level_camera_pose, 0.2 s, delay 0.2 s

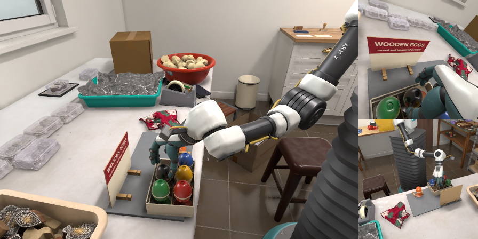R -55 445 468, -19 97 -15, -64 0 77, 58, tips 15 10 124, 24 83 125, 7 83 125, -10 40 66, -22 39 60. Base. Camera 546, -1 52 85, 100 2 0
R486611367481597485436500577058t500500500i500500500m500500500r500500500l500500500 B500500500

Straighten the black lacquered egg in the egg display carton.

R486618367481597485436500577058i500501500
